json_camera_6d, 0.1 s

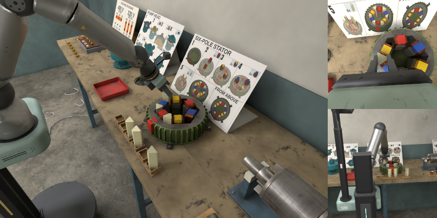R 14 -72 939, 47 49 73, 52 52 -68, 25. Camera 656, -3 -79 -62
{"arm": {"position": [0.014, -0.072, 0.939], "rotation": [0.716, -0.698, 0.007, 0.516, 0.522, -0.679], "gripper": 0.025}}

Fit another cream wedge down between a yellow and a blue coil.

{"arm": {"position": [0.014, -0.056, 0.951], "rotation": [0.716, -0.698, 0.007, 0.516, 0.522, -0.680], "gripper": 0.015}}
